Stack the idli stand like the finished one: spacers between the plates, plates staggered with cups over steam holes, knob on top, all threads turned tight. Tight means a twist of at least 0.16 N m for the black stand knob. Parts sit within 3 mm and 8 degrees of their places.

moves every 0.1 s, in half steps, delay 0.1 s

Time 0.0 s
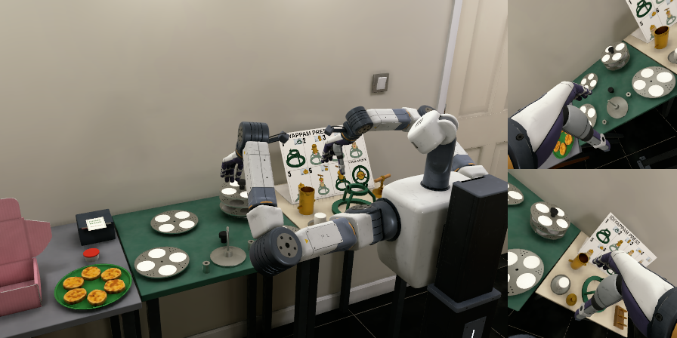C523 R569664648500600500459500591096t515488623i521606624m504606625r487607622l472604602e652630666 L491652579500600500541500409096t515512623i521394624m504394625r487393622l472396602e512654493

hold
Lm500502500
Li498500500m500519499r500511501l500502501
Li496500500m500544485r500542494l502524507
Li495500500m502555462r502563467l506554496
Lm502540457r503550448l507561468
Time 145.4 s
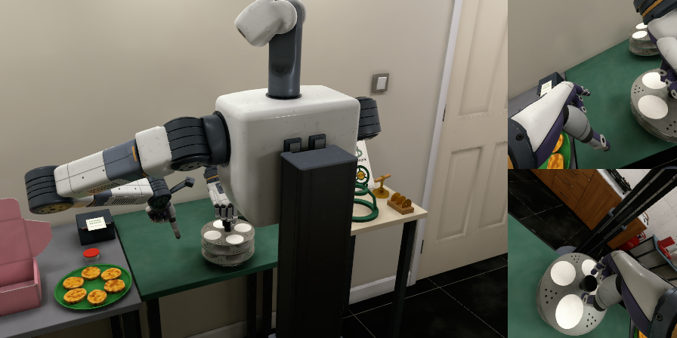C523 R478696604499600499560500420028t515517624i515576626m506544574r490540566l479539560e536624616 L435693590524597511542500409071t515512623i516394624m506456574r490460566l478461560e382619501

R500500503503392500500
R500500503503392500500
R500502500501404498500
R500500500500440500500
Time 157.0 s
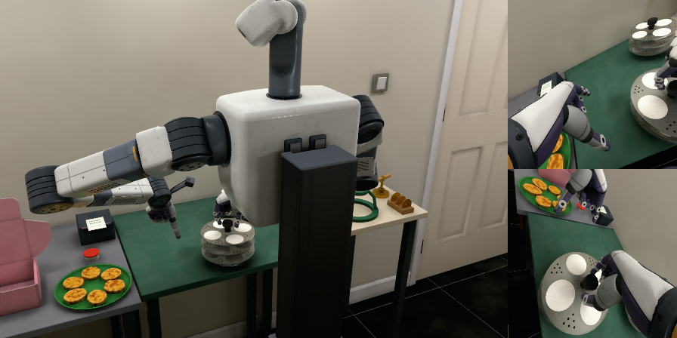C523 R478697603501600501401501516028t515517624i515576625m507544572r490540563l478540556e584644606 L435693590523597511542500409071t515512623i516394624m506456574r490460566l478461560e382619501

R499498504499408502500r500500502l501500502
R500498503497408500500m500500501
R499498502497408500500
R497498500500406500500l500500501
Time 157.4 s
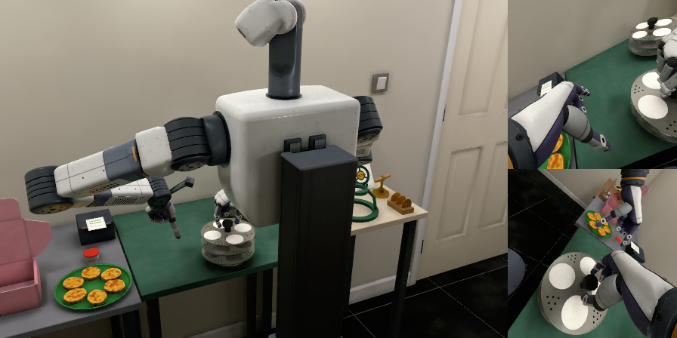C523 R478697604501600500414501449028t515517624i515576625m506544574r490540566l479539558e576634615 L435693590523597511542500409071t515512623i516394624m506456574r490460566l478461560e382619501

R498498499500400500500e415484517
R498500499500394500500
R497500500500392500500
R498500499498392499500
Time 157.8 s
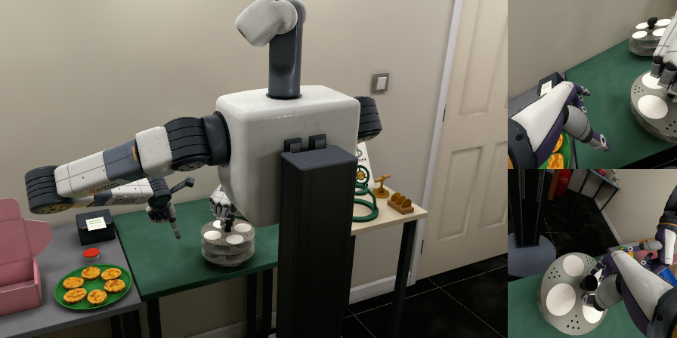C523 R478697604500600500473500404028t515517624i515576625m506544574r490540566l478539559e556631617 L435693590523597511542500409071t515512623i516394624m506456574r490460566l478461560e382619501

R500498500501392498500e395468497
R500500500501392498500
R499500502501392498500e412470486
R500502500501392498500
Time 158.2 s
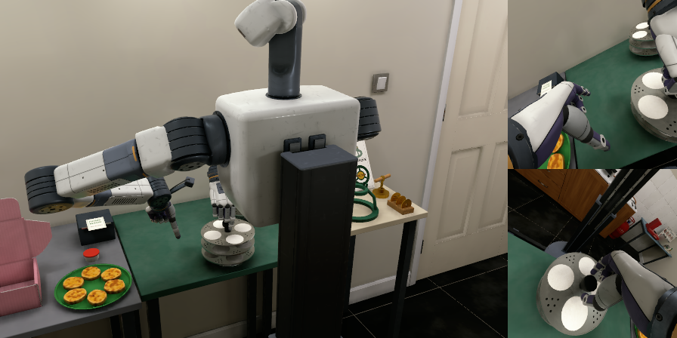C523 R478697603499600499551500414028t515517624i515576625m506544574r490540566l478539559e536625615 L435693590524597511542500409071t515512623i516394624m506456574r490460566l478461560e382619501

R502500501501392498500
R500500500501392498500e452472488
R500500500503392500500
R500500500502402501500
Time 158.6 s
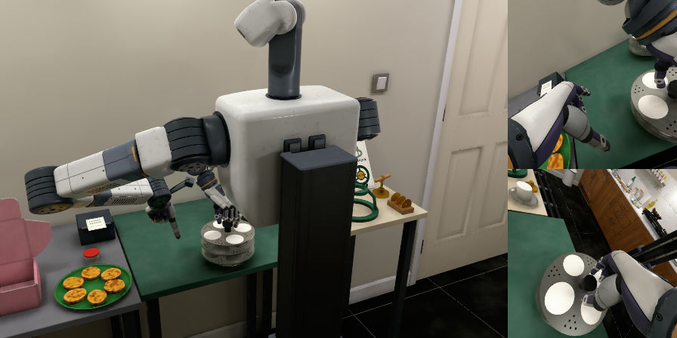C523 R478697604500600500598500478028t515517624i515576625m506544574r490540566l478539559e526619613 L435693590524597511542500409071t515512623i516394624m506456574r490460566l478461560e382619501

R500500500500442500500
hold
R499500502500498500500
hold
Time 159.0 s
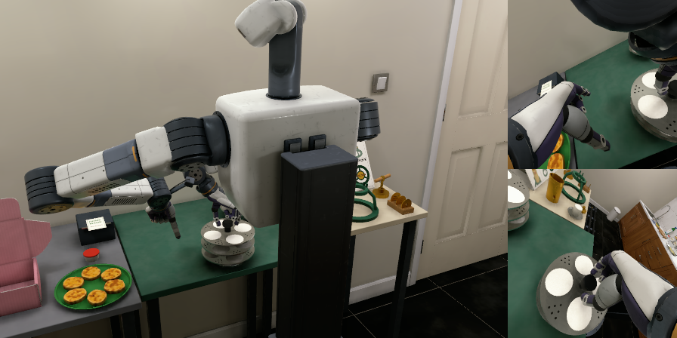C523 R478697604500600500599500514028t515517624i515576625m506544574r490540566l478539559e525618613 L435693589524597511542500409071t515512623i516394624m506456574r490460566l478461560e382619501

R500500500
Rt500507500i500493500
R500500500500502500500t500512500i500488500
R500500500500506500500t500502500i500497500
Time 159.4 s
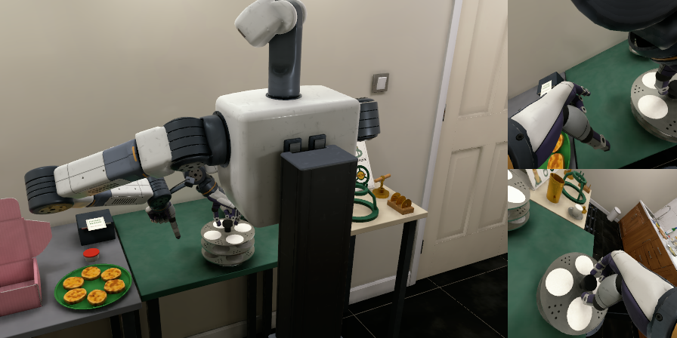C523 R478697604500600500599500514019t515523624i515570626m507544574r490540566l478539559e525618613 L435693589524597511542500409071t515512623i516394624m506456574r490460566l478461560e382619501

R500500500500512500500t500505499i500495498m500500499r500500499 L500500500
R500500500500520500500t501511497i501488496m500500497r500500497l501500498
R500500500500540500500t502518496i502482495
R500500500500560500500i502484496m500500497r500500497l501500497
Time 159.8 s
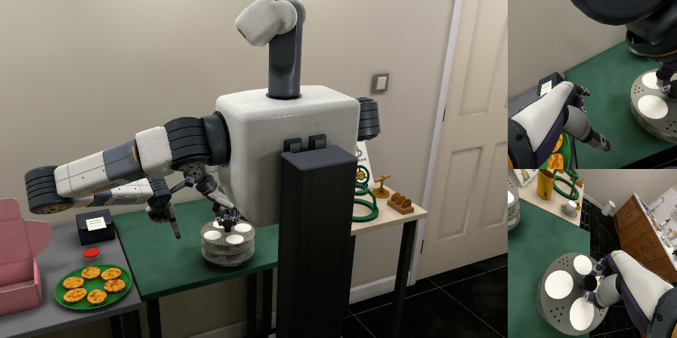C523 R478697604500600500600500496017t514524624i515569625m507544572r490540564l479540558e526619613 L435693589524597511542500409071t515512623i516394624m506456574r490460566l478461560e382619501

R500500500500580500500t502517496i502483496m500500497r500500497
R500500500500596500500m500500497l500500498
R500500500500602500500m500500497r500500497l500500498
R500500500500604500500t503517496m500500497l500501498
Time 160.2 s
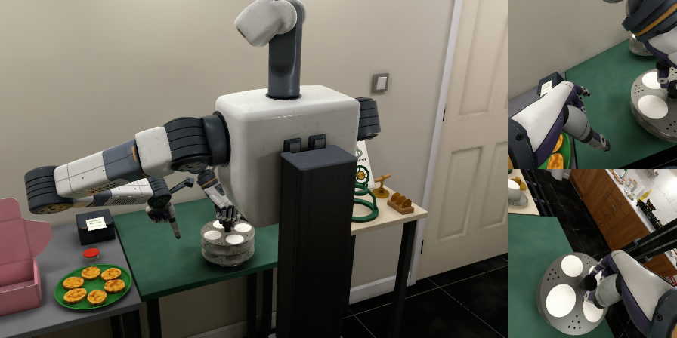C523 R478697604500600500575500434017t514525624i515569625m507544568r490540561l479540555e532625614 L435693589524597511542500409071t515512623i516394624m506456574r490460566l478461560e382619501

R500500500500602500500e568520516
R501500498500602500500m500500497r500501497l500501498
R503500500500604500500
R503500500500602503500e599520508
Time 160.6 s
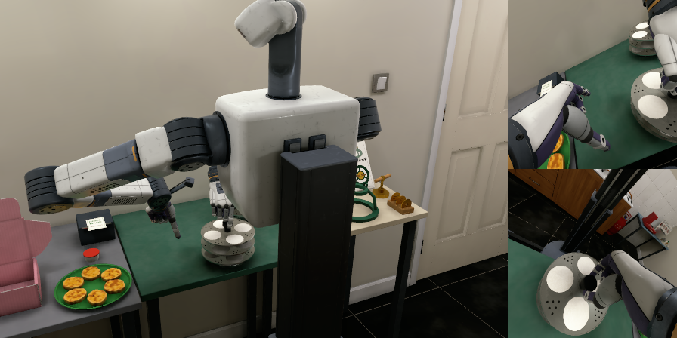C523 R478697604501600500507500400017t514524624i515568625m507544565r490541557l478541552e549630617 L434693589524597511542500409071t515512623i516394624m506456574r490460566l478461560e382619501

R503500500500602503500m500501498r500501499l500501499
R503500500500604500500
R501502498500604500500
R501502498502604501500i503483495r499501499l500500499
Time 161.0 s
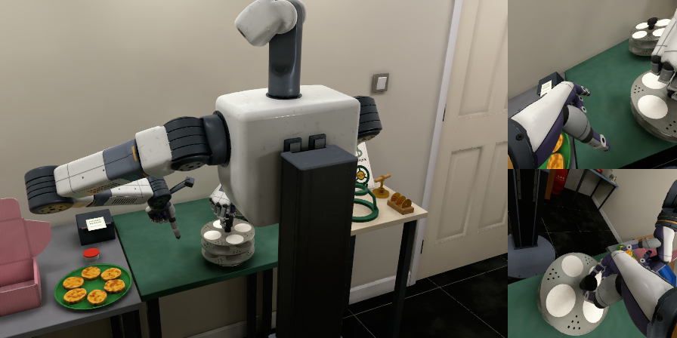C523 R478697604501600500435501424017t514525624i515569625m507545563r490542557l478542551e570634616 L435693589524597511542500409071t515512623i516394624m506456574r490460566l478461560e382619501

R501500498502602501500e578530470
R501500496502600501500e563570435
R503502497502598501500e546584421
R501500498502596501500
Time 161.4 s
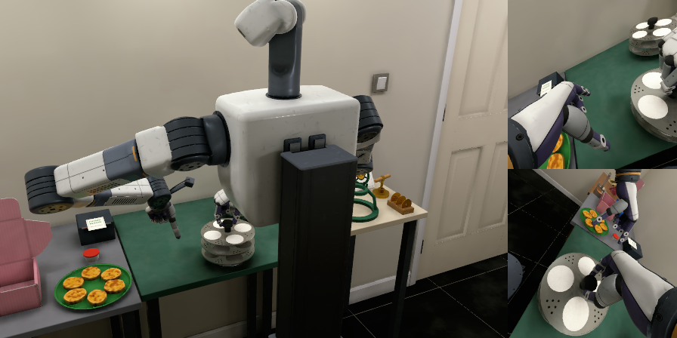C523 R478697604500600499401500489017t512525624i516569625m507545563r490542556l478542551e583646605 L435693590524597511542500409071t515512623i516394624m506456574r490460566l478461560e382619501

R501500498503578500500
R500500500503556500500t508516496r500501500
R502500501503530500500
R502500501t510517496
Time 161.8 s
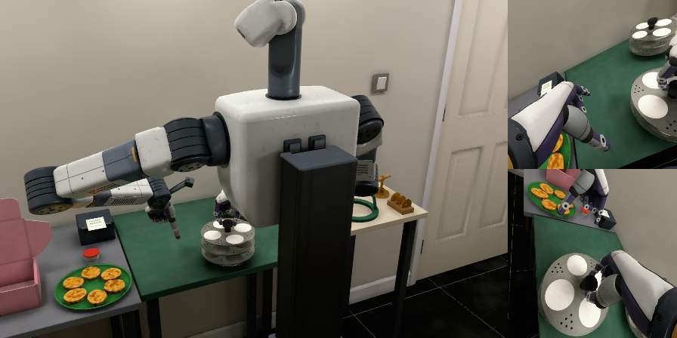C523 R478697603500600500405500531016t509526624i517568625m507545563r490543556l478542551e584653597 L434693589524597511542500409071t515512623i516394624m506456574r490460566l478461560e382619501

hold
hold
R502500501500514500500t511517496
R502500501500528500500
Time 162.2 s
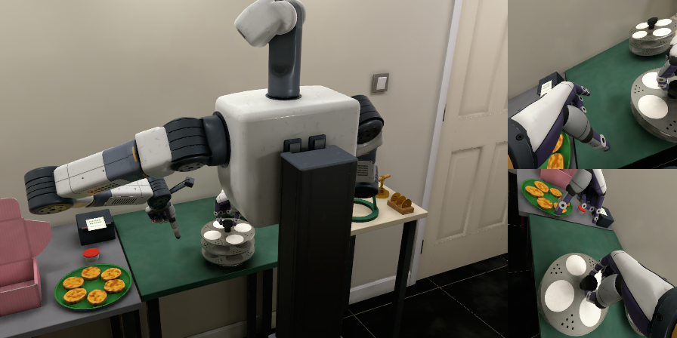C523 R478697604500600500407500536016t510525624i517568625m507545563r490543556l478542551e584655595 L434693589524597511542500409071t515512623i516394624m506456574r490460566l478461560e382619501

R501500498500532500500
R501502498501530498500t512517495
R501502498501520498500
hold
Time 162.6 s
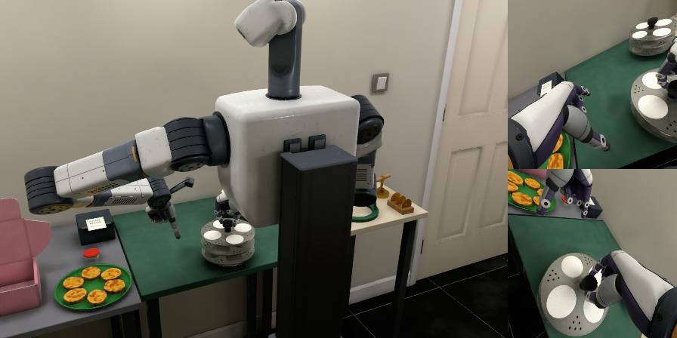C523 R478697604500600500415500553016t511526623i517569625m507545563r490543556l478542551e581659590 L435693589524597511542500409071t515512623i516394624m506456574r490460566l478461560e382619501

Rt513517496
R502500501
Rt510513497i499487497
Rt503505499i500496499
Rt498499500i501501500
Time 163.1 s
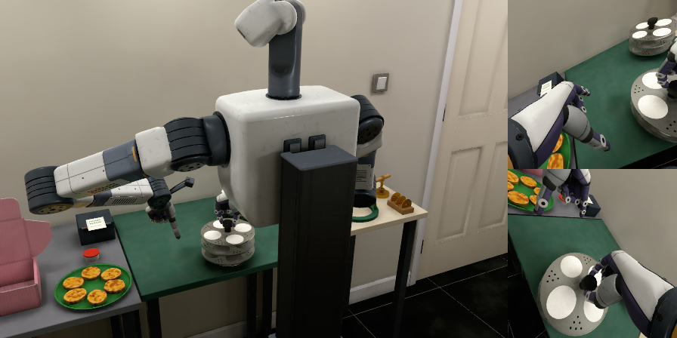C523 R478697604500600501415500553017t513525624i516569625m507545563r490543556l478542551e581659590 L435693590524597511542500409071t515512623i516394624m506456574r490460566l478461560e382619501

Rt498497500i501503500
Rt499495500i501504500
Rt501482500i500517500m500499505r500498503l501499504
Rt503482500i499519500m500499506r500497504l500499503
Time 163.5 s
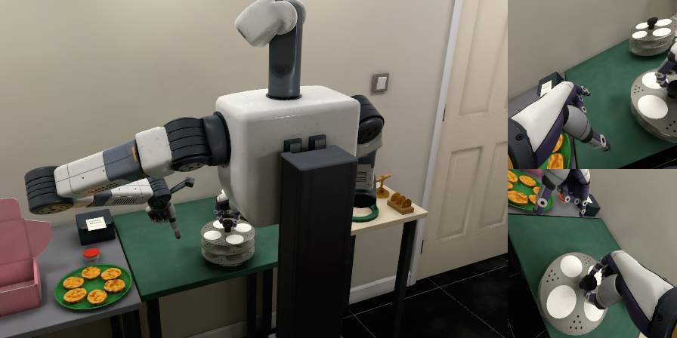C523 R478697604500600500416500554023t511521624i517574625m507545563r490543556l478542551e581659590 L435693589524597511542500409071t515512623i516394624m506456574r490460566l478461560e382619501

R500500500i498513500m500500506r500498507l501498506
Ri499504500m500500506l500500503
Rt501498501m499500505r500499503l500500503
R500498500t501499501i500499500r500500502l500500502
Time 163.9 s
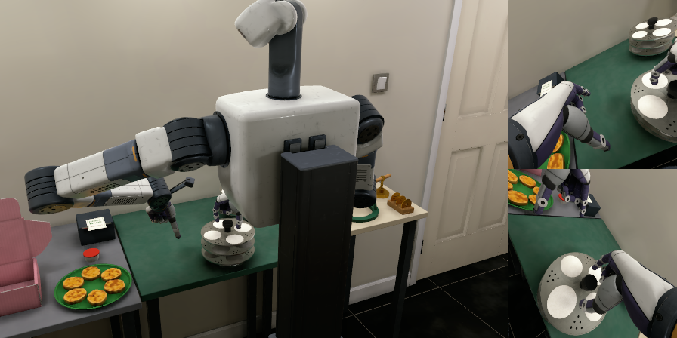C523 R478697604500600500416500554047t514505624i515590626m507544570r490540563l478540556e581659590 L435693589524597511542500409071t515512623i516394624m506456574r490460566l478461560e382619501

R500488500m500500502r500500502
R500474500
R502454501r500500501l501500501
R509438505r500500501
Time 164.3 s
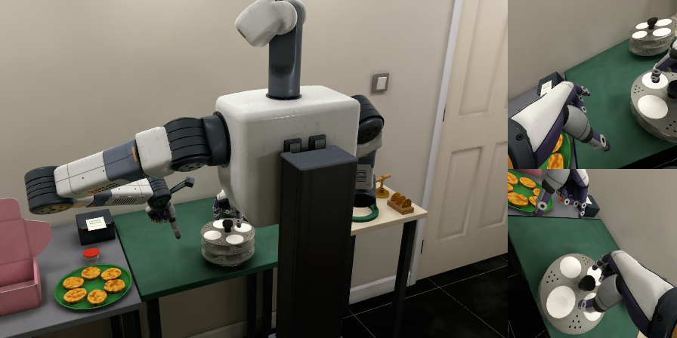C523 R478693604500600500416500554047t515504625i515589626m506544574r490540565l478540558e581658591 L435693589524597511542500409071t515512623i516394624m506456574r490460566l478461560e382619501

R528428511
R546426520l500499501
R557440525
R557456525
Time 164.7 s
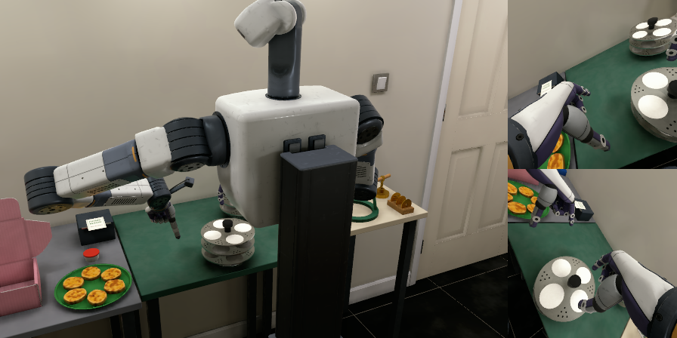C523 R485678607500600501416499554047t515504625i515589626m506544574r490540566l479539559e587653596 L434693589524597511542500409071t515512623i516394624m506456574r490460566l478461560e382619501

R544472519
R528482513
R513492506
R503498503
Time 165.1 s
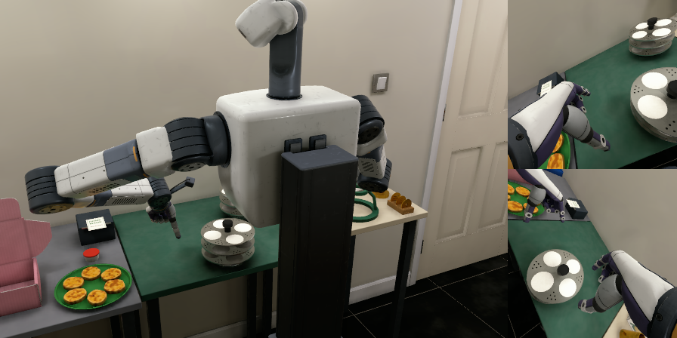C523 R494672611500600501416500554047t515504625i515589626m506544574r490540566l478539560e594649597 L435693589524597511542500409071t515512623i516394624m506456574r490460566l478461560e382619501

hold
R500500500
hold
hold
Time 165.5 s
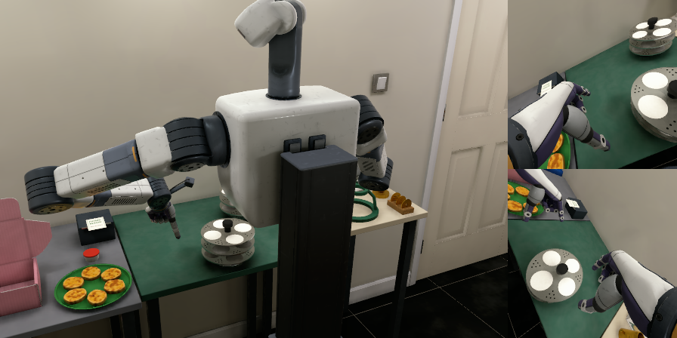C523 R494672611500600500416500554047t515504625i515589626m506544574r490540566l478539560e594649597 L435693589524597511542500409071t515512623i516394624m506456574r490460566l478461560e382619501

hold
hold
hold
hold
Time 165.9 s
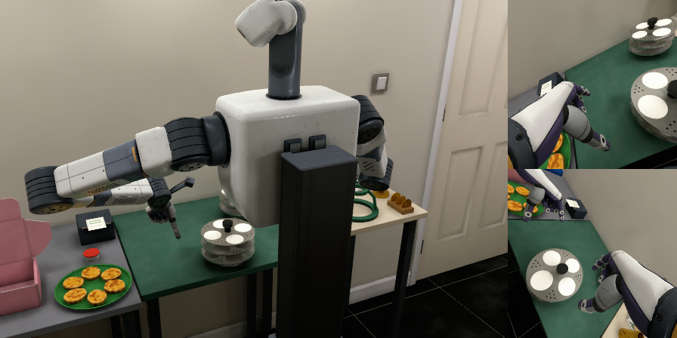C523 R494672611500600501416500554047t515504625i515589626m506544574r490540566l478539560e594649597 L435693589524597511542500409071t515512623i516394624m506456574r490460566l478461560e382619501

hold
hold
hold
hold
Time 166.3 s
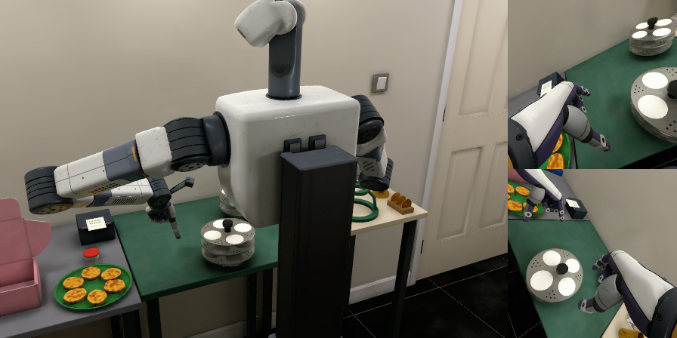C523 R494672611500600501416500554047t515504625i515589626m506544574r490540566l478539560e594649597 L435693589524597511542500409071t515512623i516394624m506456574r490460566l478461560e382619501

done
